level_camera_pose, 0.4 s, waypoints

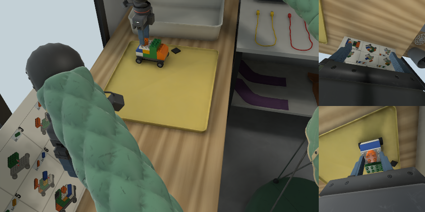R -82 673 1035, 0 100 0, 32 0 95, 43. L -171 493 350, 0 100 0, -20 0 -98, 110. Camera 780, -2 73 69, 100 3 0
R480668509500600500532500595043 L457623338500600500480500402110

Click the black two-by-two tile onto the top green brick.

R484661510500600500533500594039
